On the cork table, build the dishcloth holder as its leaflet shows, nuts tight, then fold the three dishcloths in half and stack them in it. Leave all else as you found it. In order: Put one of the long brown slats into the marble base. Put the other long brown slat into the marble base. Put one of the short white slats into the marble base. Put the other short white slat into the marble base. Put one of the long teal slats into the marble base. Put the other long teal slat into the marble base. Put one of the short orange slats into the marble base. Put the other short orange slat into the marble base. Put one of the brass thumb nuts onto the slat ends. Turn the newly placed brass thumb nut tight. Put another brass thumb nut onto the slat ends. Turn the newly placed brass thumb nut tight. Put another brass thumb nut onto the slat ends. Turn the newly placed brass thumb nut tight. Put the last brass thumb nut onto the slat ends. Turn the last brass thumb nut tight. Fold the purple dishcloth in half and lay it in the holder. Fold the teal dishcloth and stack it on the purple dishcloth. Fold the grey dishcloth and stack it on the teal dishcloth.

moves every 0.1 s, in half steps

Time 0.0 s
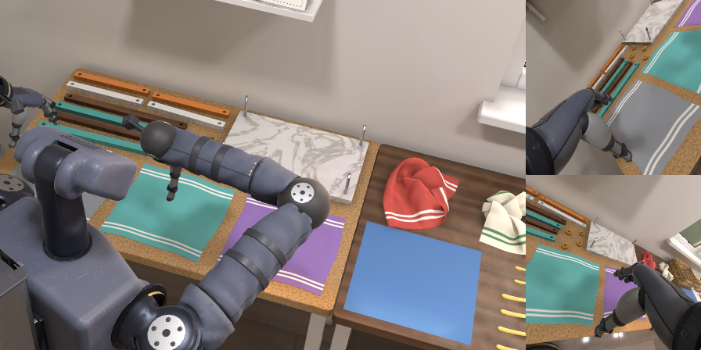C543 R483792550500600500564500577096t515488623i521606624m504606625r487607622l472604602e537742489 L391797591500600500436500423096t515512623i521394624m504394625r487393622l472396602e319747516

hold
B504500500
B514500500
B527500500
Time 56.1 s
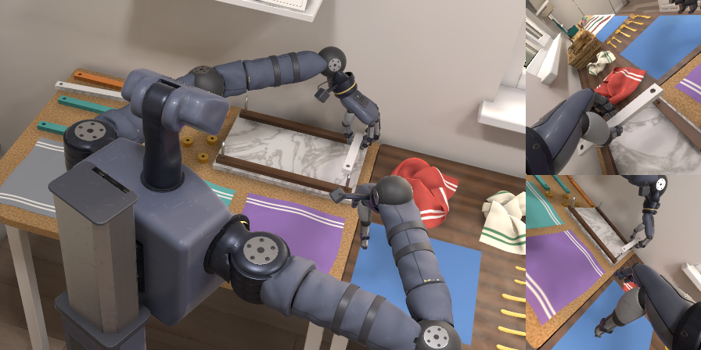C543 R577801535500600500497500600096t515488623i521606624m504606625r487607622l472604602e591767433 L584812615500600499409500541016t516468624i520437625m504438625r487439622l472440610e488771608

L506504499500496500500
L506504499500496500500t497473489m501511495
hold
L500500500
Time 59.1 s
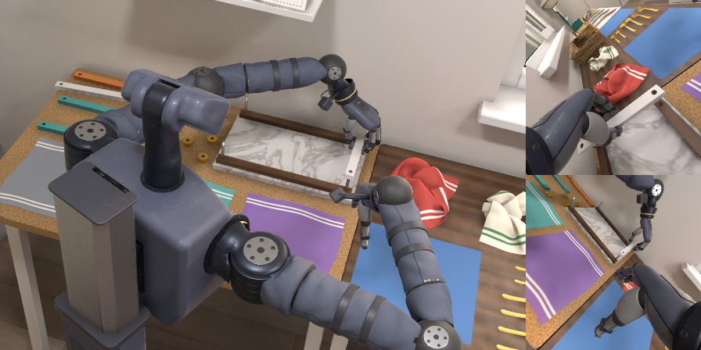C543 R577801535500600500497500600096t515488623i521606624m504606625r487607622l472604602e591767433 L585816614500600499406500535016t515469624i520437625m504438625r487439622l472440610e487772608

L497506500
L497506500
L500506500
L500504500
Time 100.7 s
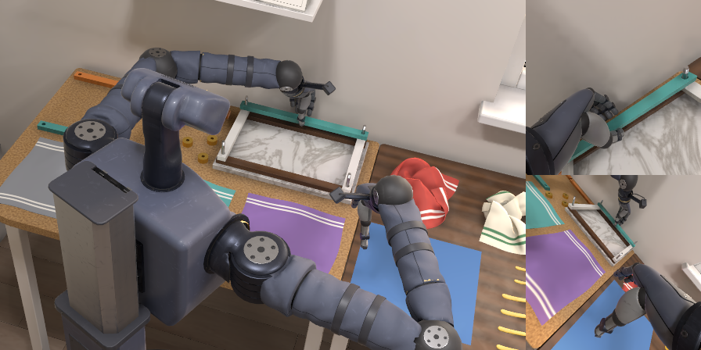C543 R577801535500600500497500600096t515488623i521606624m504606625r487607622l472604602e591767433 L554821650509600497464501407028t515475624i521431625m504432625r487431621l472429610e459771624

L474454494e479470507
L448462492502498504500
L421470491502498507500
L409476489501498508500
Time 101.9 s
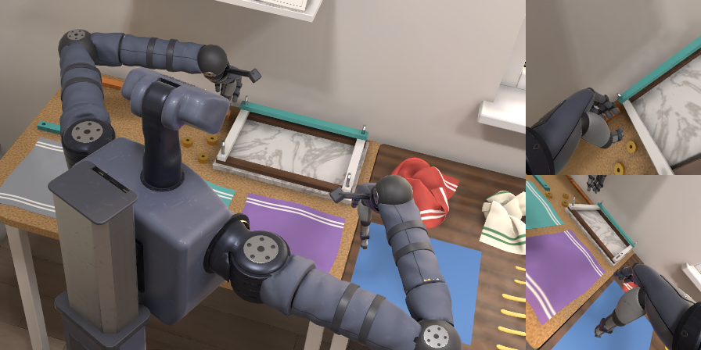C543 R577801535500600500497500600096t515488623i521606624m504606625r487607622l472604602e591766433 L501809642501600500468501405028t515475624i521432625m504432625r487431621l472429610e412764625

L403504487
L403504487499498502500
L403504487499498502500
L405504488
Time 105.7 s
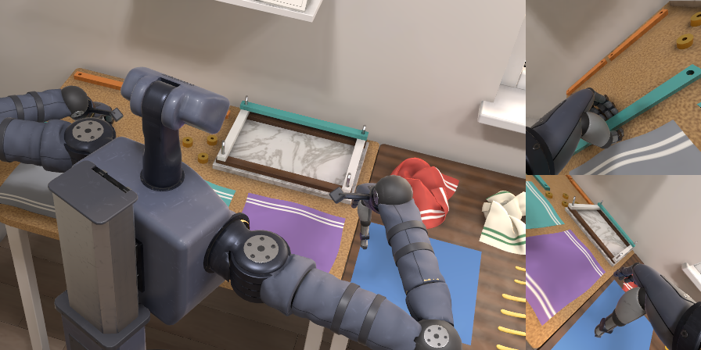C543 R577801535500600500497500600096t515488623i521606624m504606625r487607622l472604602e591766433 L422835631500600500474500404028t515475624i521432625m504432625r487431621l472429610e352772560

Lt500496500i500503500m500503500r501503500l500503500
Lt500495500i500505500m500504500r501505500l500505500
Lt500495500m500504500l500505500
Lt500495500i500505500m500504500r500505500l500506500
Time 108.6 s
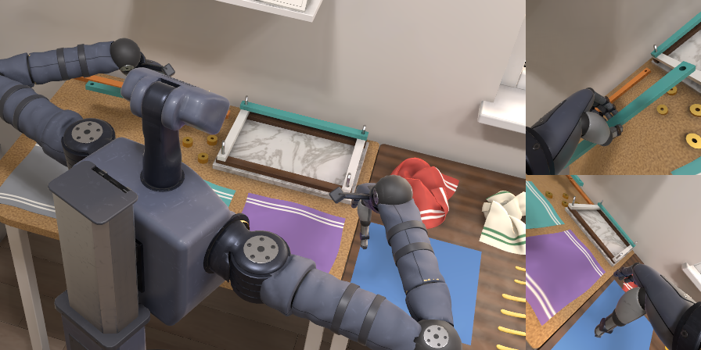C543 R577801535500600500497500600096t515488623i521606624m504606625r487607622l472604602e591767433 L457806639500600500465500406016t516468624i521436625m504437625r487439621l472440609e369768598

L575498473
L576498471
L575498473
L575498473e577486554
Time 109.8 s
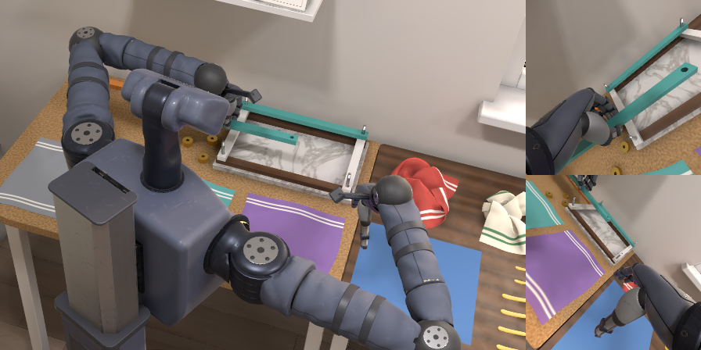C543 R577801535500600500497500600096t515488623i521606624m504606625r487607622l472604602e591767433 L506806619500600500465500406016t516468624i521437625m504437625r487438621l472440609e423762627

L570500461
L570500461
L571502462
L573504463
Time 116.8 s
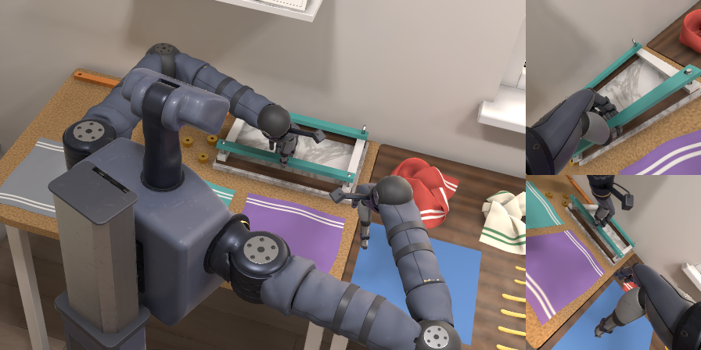C543 R577801535500600500497500600096t515488623i521606624m504606625r487607622l472604602e591767433 L540819603501600500469500405016t515469624i521437625m504437625r488438621l472440609e463767623

L500504500
L500506500
L500508500
L500508500
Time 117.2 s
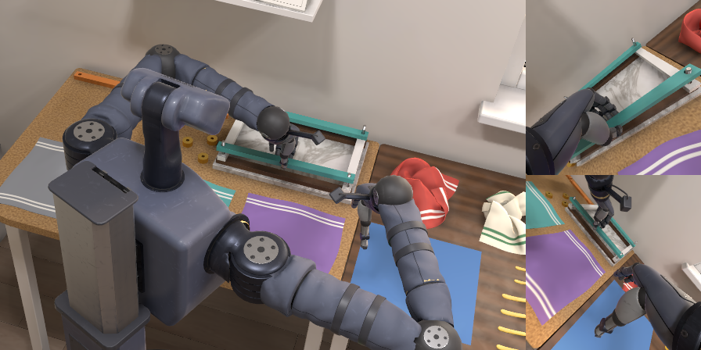C543 R577801535500600500497500600096t515488623i521606624m504606625r487607622l472604602e591767433 L540820603502600500468500405016t515469624i521437625m504437625r488438621l472440609e463768623

L500508500
L500506500
hold
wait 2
L500502500
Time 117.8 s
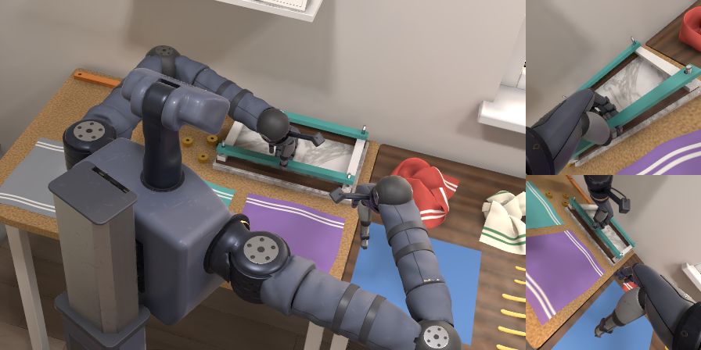C543 R577801535500600500497500600096t515488623i521606624m504606625r487607622l472604602e591767433 L540821603502600500468500405016t515469624i521437625m504437625r488438621l472440609e463769623

L500506500
L500508500
L500508500
L500508500
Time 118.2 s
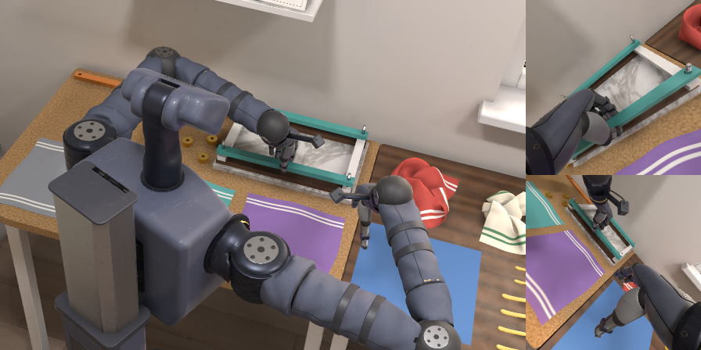C543 R577801535500600500497500600096t515488623i521606624m504606625r487607622l472604602e591767433 L540823603502600499468500405016t515469624i521437625m504437625r488438621l472440609e463770623

L500506500
L498506499
hold
L500504500
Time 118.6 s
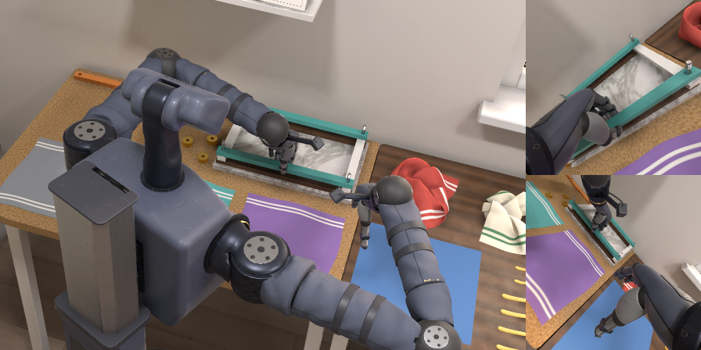C543 R577801535500600500497500600096t515488623i521606624m504606625r487607622l472604602e591767433 L540824603502600500468500405016t515469624i521438625m504437625r488438621l472440609e463770623

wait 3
L500504500t501485496i500509498m500504499r500503499
Lt500499500i500500501m500501500r500500501
Lt500501500i500498500m500498500r500498500l500498500
Lt500502500i500497500m500497500r500497500l500497500
Lt500503499i500496499m500496499r500496499l500495500
Lt500505500i500496500m500495500r500496500l500491500
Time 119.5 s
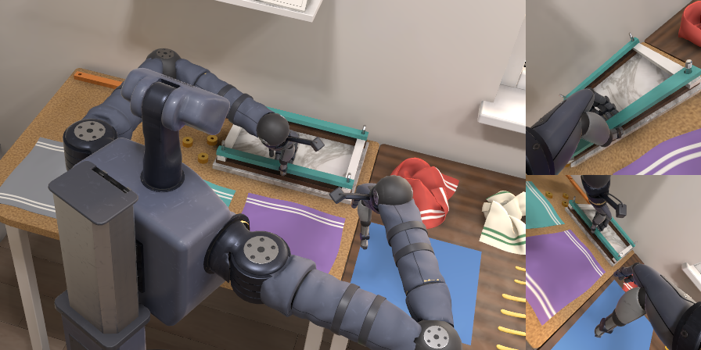C543 R577801535500600500497500600096t515488623i521606624m504606625r487607622l472604602e591767433 L540825603502600500468500405022t515472624i521434626m504434625r488435621l472437609e463771623

Lt500504500m500497501r500496500
Lt500502500i500499500m500499501
hold
hold
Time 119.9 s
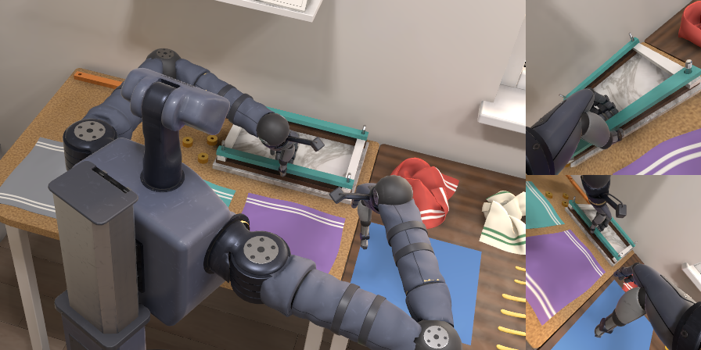C543 R577801535500600500497500600096t515488623i521606624m504606625r487607622l472604602e591767433 L540825603502600500469500405028t515475624i521432625m504432625r488431621l472430609e463771623

L499486502e502484501
L499472502
L492458507
L485452516
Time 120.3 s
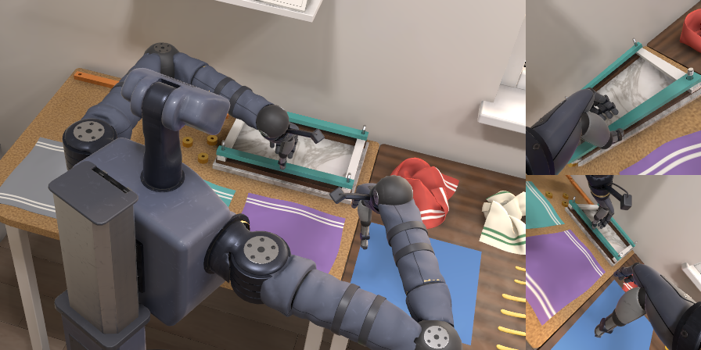C543 R577801535500600500497500600096t515488623i521606624m504606625r487607622l472604602e591767433 L539818604502600500468500405028t515475624i521432625m504432625r488431621l472430609e462767623

L467456538500500503500
L451466555
L443472565
L442474566499498502500e418486516
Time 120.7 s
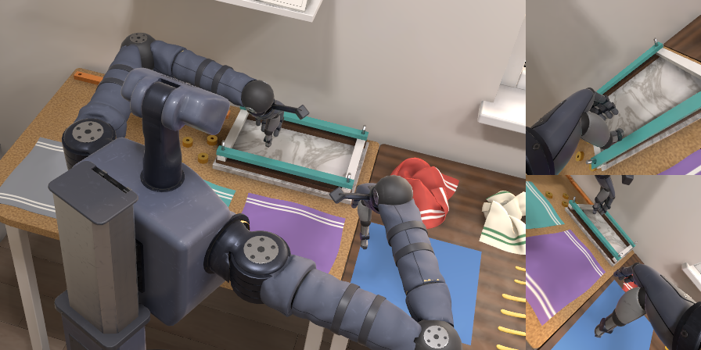C543 R577801535500600500497500600096t515488623i521606624m504606625r487607622l472604602e591767433 L529810616501600500469500405028t515475624i521432625m504432625r488431621l472430609e449763627

L441484568500498503500e423488510
L441494568e417498508
L438502568e415506504
L437504570500498500500e419508499
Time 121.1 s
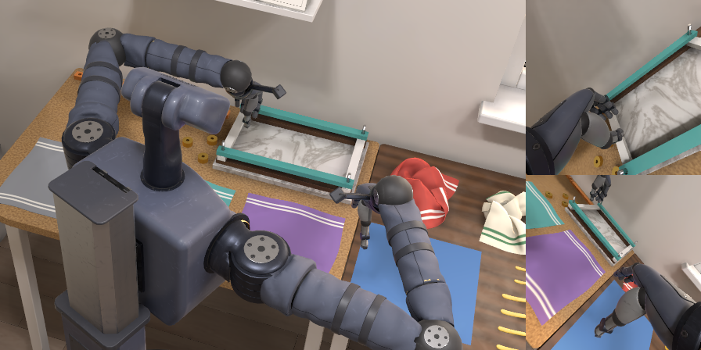C543 R577801535500600500497500600096t515488623i521606624m504606625r487607622l472604602e591766433 L515809631500600500469500405028t515475624i521432625m504432625r488431621l472430609e431763628

L438504571e423508495
L440506570e426504490
L440506570
L440504570500498500500
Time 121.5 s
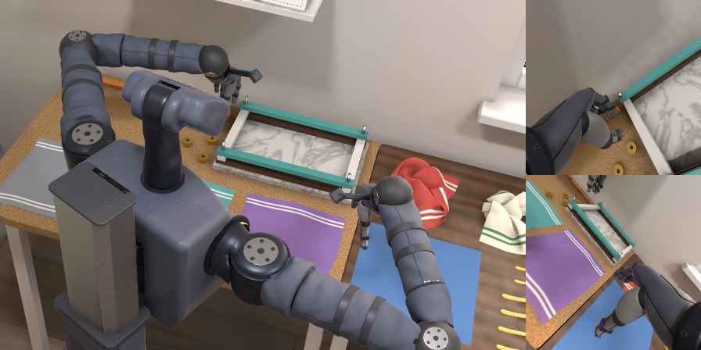C543 R577801535500600500497500600096t515488623i521606624m504606625r487607622l472604602e591767433 L502810646500600500470499405028t515475624i521432625m504432625r488431621l472430609e415764626

L438504568
L438506568
L441512568
L443522565e457506484
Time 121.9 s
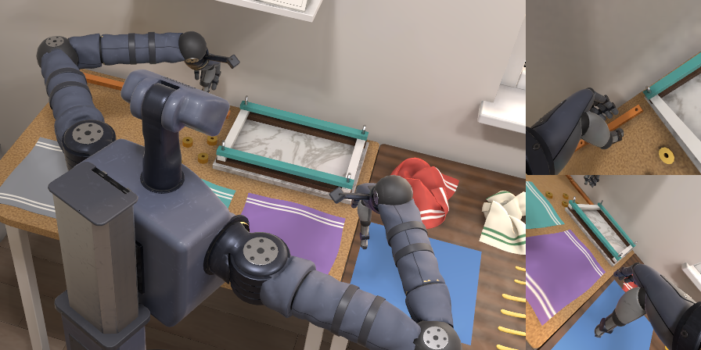C543 R577801535500600500497500600096t515488623i521606624m504606625r487607622l472604602e591767433 L488813661500600499471499404028t515475624i521432625m504432625r488431621l472430609e402767622

L448538559e466506485
L453552552
L462558541
L475554528
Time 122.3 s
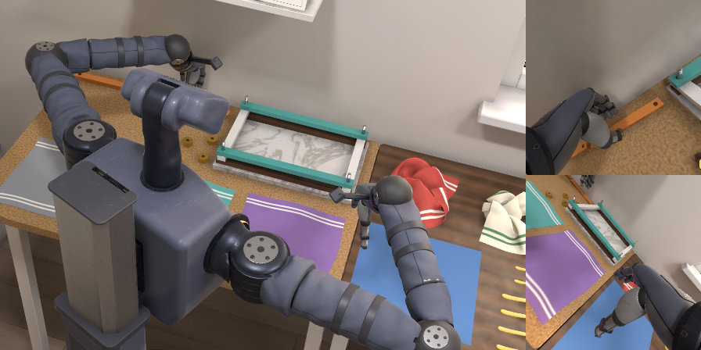C543 R577801535500600500497500600096t515488623i521606624m504606625r487607622l472604602e591767433 L479824671499600499471499404028t515475624i521432625m504432625r488431621l472430609e396769620

L486544517
L495532506
L500516500
hold
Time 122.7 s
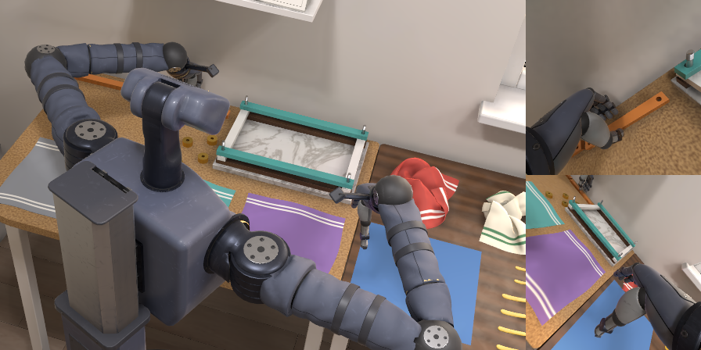C543 R577801535500600500497500600096t515488623i521606624m504606625r487607622l472604602e591767433 L478830673500600500471499404028t515475624i521432625m504432625r488431621l472430609e396771619

L500500500
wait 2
L501504498
L501510498
L501512498
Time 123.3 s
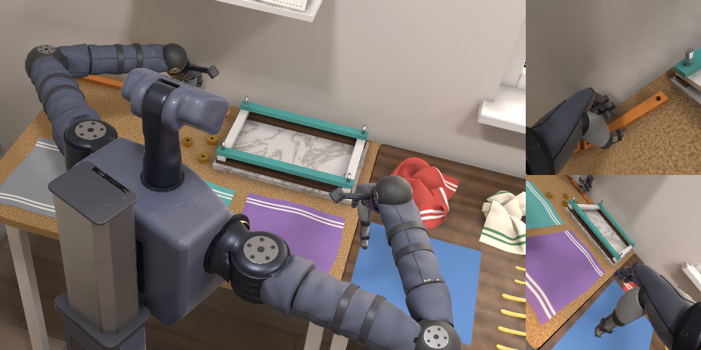C543 R577801535500600500497500600096t515488623i521606624m504606625r487607622l472604602e591767433 L478831673500600500471499404028t515475624i521432625m504432625r488431621l472430609e396771619

L500510500500498500500
L500510500
L500510500
L500510500
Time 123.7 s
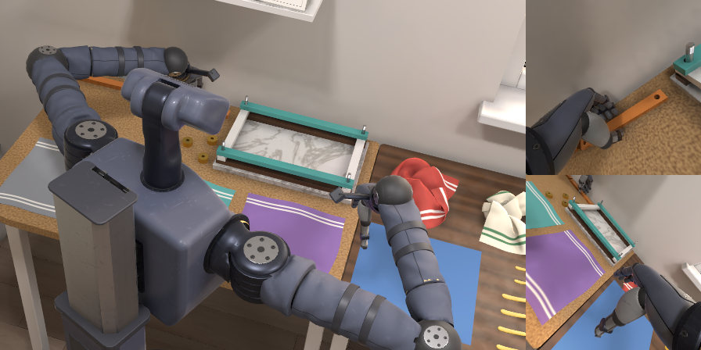C543 R577801535500600500497500600096t515488623i521606624m504606625r487607622l472604602e591767433 L478833673500600500471499404028t515475624i521432625m504432625r488431621l472430609e396772620

L500510500
L500508500
L500506500
L500504500
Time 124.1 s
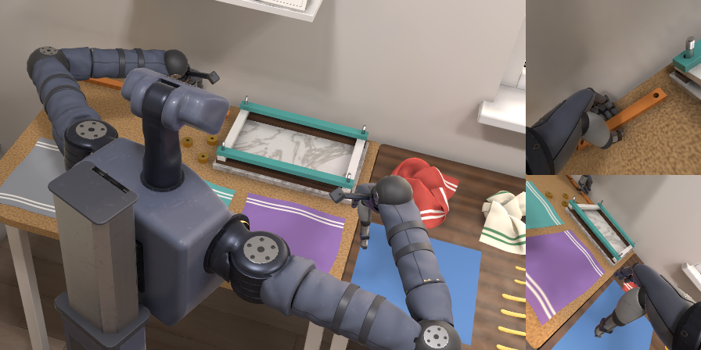C543 R577801535500600500497500600096t515488623i521606624m504606625r487607622l472604602e591767433 L478835673499600500471499404028t515475624i521432625m504432625r488431621l472430609e396773620

hold
L500502500
hold
hold
Lt500495500i500505500m500505500r500504500l500505500
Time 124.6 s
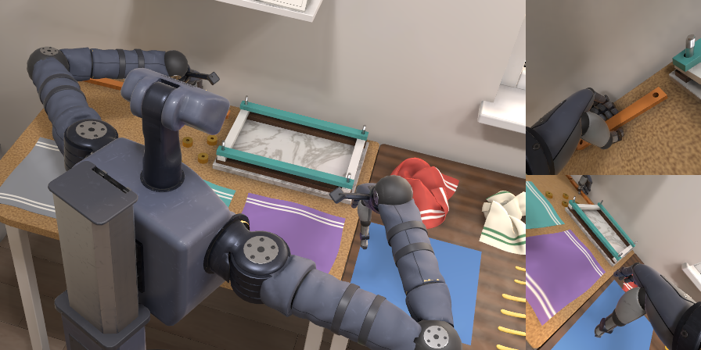C543 R577801535500600500497500600096t515488623i521606624m504606625r487607622l472604602e591767433 L478835673500600500471499404028t515475624i521432625m504432625r488431621l472430609e396773620

hold
Lt500495500i500506500m500505500r500504500l500505500
Lt500496500i500506500m500506500r500504500l501505500
Lt500501500i500506500m500501500r500504500
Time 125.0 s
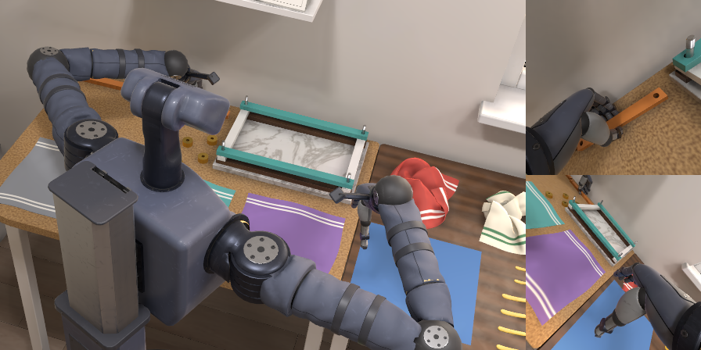C543 R577801535500600500497500600096t515488623i521606624m504606625r487607622l472604602e591767433 L478835673500600500471500404019t515471625i521437626m504437626r488436621l472437609e396773620

Lt500495499i500504499m500502499r500507500l500505500
Lt502482494i499508496m500504497
Lt503470488i499513494m500508496r500503499
Lt504468487i499514494r500504498
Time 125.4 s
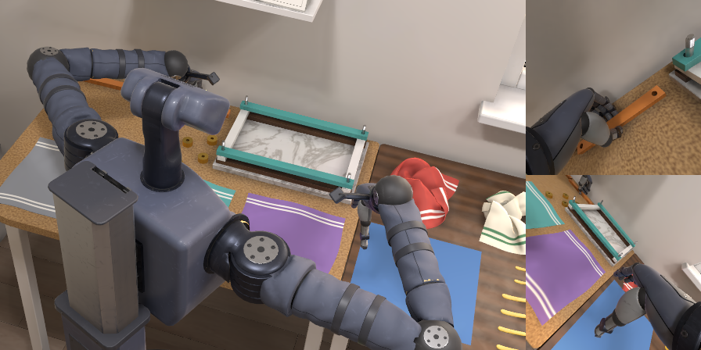C543 R577801535500600500497500600096t515488623i521606624m504606625r487607622l472604602e591767433 L478836673499600500471499404016t516469624i521438625m504438625r487439622l472440609e396773620

Lt503470488i500516494m500508497r501505498l500501500
Lt502472489r501504499
hold
hold
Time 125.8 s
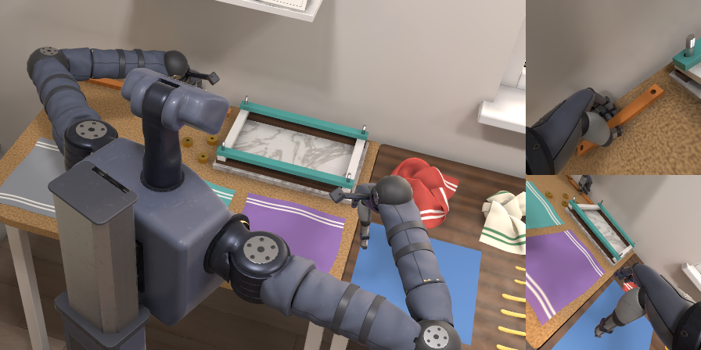C543 R577801535500600500497500600096t515488623i521606624m504606625r487607622l472604602e591767433 L478836673500600500471499404016t517469624i522438625m504439625r488440622l472441609e396773620

L498488499
L500472497
L500454497
L499442494t500471488
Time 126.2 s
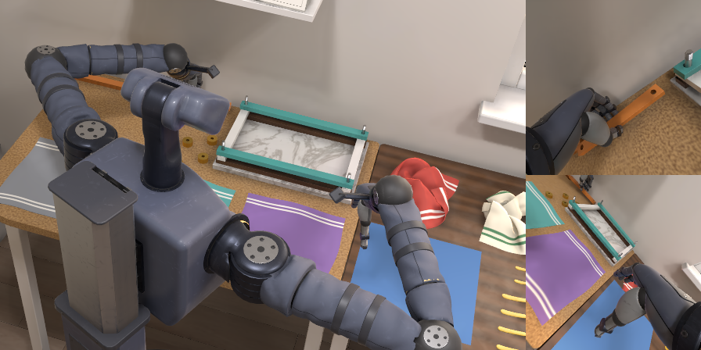C543 R577801535500600500497500600096t515488623i521606624m504606625r487607622l472604602e591767433 L478828672500600500472500404016t517469624i522438625m504439625r488440622l472441609e396771619

L499432492e491478498
L502426488500502500500e495478496
L510438477500510500500e495482496
L521456463500520500500
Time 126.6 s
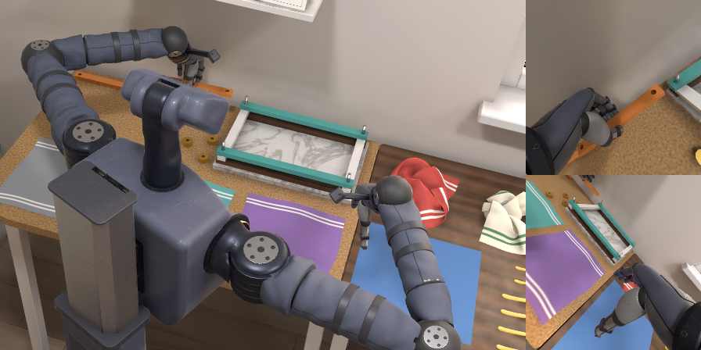C543 R577801535500600500497500600096t515488623i521606624m504606625r487607622l472604602e591767433 L479814668500600500467500406016t516469624i522438625m504438625r488440622l472441609e394767619

L532468454500528500500
L538476449500532500500
L541480446500532500500t500472488r500505498
L541480446500532500500
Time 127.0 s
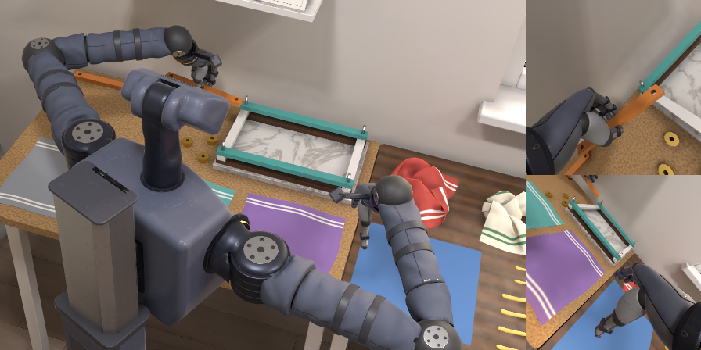C543 R577801535500600500497500600096t515488623i521606624m504606625r487607622l472604602e591767433 L488809657500600500445500416016t516469624i522438625m504438625r488440622l472441609e395766619

L541480446498532499500
L542480447498532499500
L553486453500532500500
L562492460500530500500e540486517
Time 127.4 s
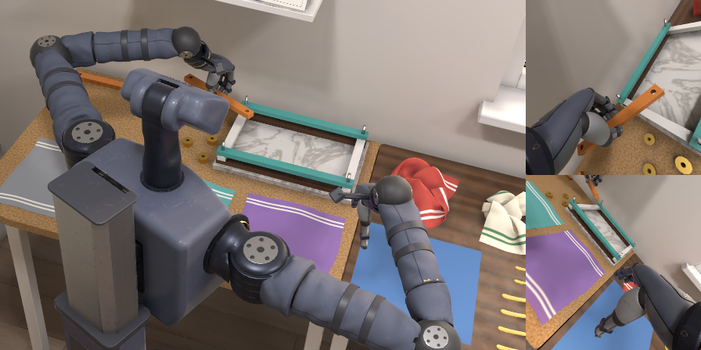C543 R577801535500600500497500600096t515488623i521606624m504606625r487607622l472604602e591767433 L498806646500600500427500432016t516469624i522438625m504438625r487440622l472441609e399765621

L570498466498530499500e549486519
L575500470498530499500t499472488e553496520
L575500470500530500500
L575500473500530500500
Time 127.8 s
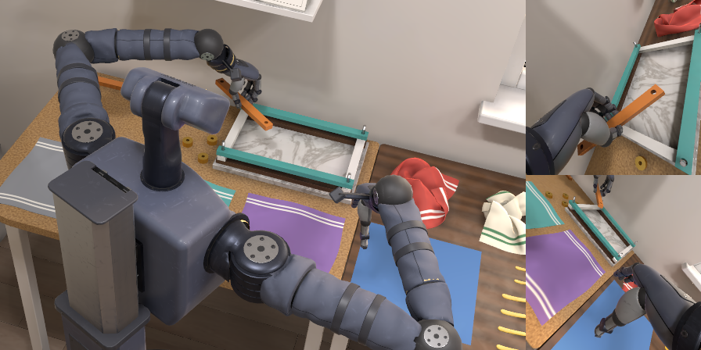C543 R577801535500600500497500600096t515488623i521606624m504606625r487607622l472604602e591766433 L515805639500600500413500451016t516469624i522438625m504438625r487440622l472441609e411764625

L576500471500530500500
L576500471501530498500
L575500470501530498500
L575500470498530499500e566498504
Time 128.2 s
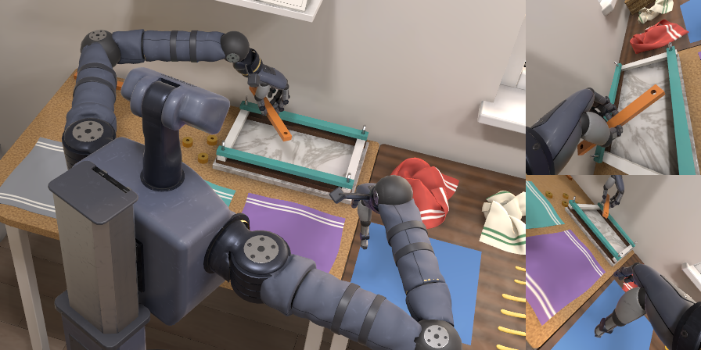C543 R577801535500600500497500600096t515488623i521606624m504606625r487607622l472604602e591766433 L532806633500600500404500472016t516469624i522438625m504438625r487440622l472441609e426764628

L575500470498530499500
L576498471500528500500t498472488
L576500471501528498500
L575500470501530498500
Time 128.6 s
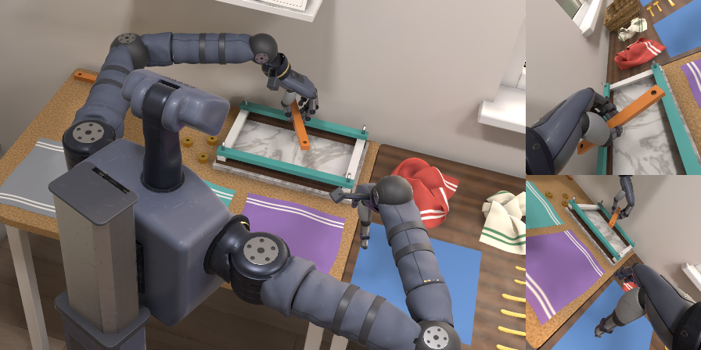C543 R577801535500600500497500600096t515488623i521606624m504606625r487607622l472604602e591767433 L549806627500600500400500494016t515469624i522438625m504438625r487439622l472441609e443765628

L574500472500530500500
L576500471500530500500e583504479
L575502470501530498500e581504475
L575500470501530498500e582506468
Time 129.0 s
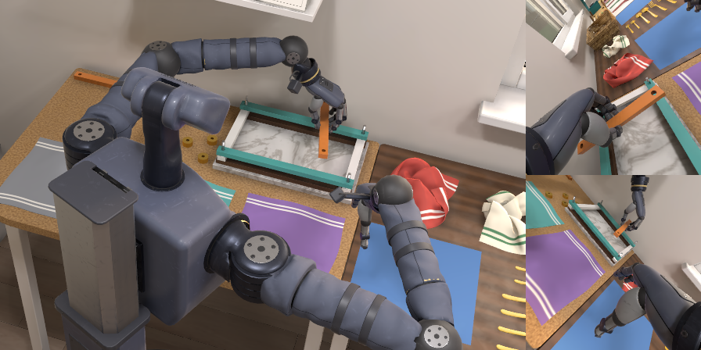C543 R577801535500600500497500600096t515488623i521606624m504606625r487607622l472604602e591766433 L565806621500600500402500518016t515469624i522438625m504438625r487439622l472441609e461766623

L575500473500530500500e589510459
Re497496500 L574504474500528500500e589508453
L563514476501518498500t499472489r501506497e575508455
L551520481501510498500e557508461
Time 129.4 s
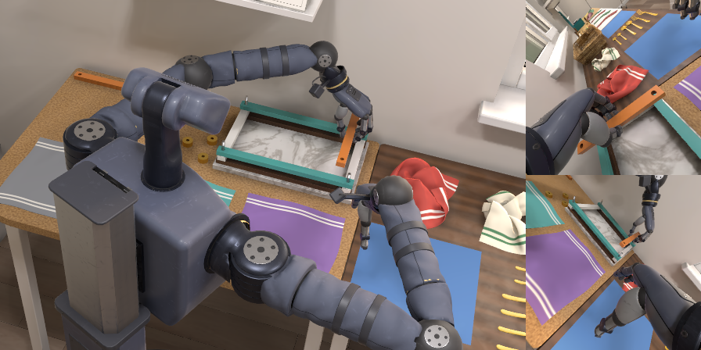C543 R577802535500600500497500600096t515488623i521606624m504606625r487607622l472604602e591766433 L580808615499600500406499534016t515469624i522438625m504438625r488439621l472441609e480768614

L537518489
L523516493
L511510496
hold
